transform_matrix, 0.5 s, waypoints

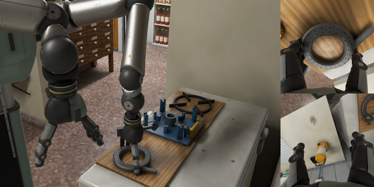R 563 18 1117, 0 0 -100, 0 100 0, 126, tips 0 -75 145, 23 74 147, 0 74 147, -23 74 147. L 463 307 879, -3 2 -100, 88 -47 -3, 126, tips 0 77 144, 23 -70 146, 0 -75 146, -23 -70 146. Base. Camera 1086 -236 1542, -66 61 -44, 67 74 2
right matrix: -1.000 0.000 -0.002 0.563 0.000 1.000 -0.002 0.018 0.002 -0.002 -1.000 1.117; gripper: 0.126; thumb: 0.000 -0.075 0.145; index: 0.023 0.074 0.147; middle: 0.000 0.074 0.147; ring: -0.023 0.074 0.147
left matrix: 0.472 0.881 -0.027 0.463 0.881 -0.472 0.021 0.307 0.005 -0.034 -0.999 0.879; gripper: 0.126; thumb: 0.000 0.077 0.144; index: 0.023 -0.070 0.146; middle: 0.000 -0.075 0.146; ring: -0.023 -0.070 0.146
base: 0.000 0.000 0.000

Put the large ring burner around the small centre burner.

right matrix: -1.000 0.000 -0.002 0.564 0.000 1.000 -0.002 0.018 0.002 -0.002 -1.000 1.117
left matrix: 0.495 0.868 -0.034 0.461 0.869 -0.494 0.025 0.313 0.005 -0.042 -0.999 0.965; gripper: 0.119; thumb: 0.000 0.048 0.152; index: 0.023 -0.054 0.149; middle: 0.000 -0.064 0.150; ring: -0.023 -0.054 0.150
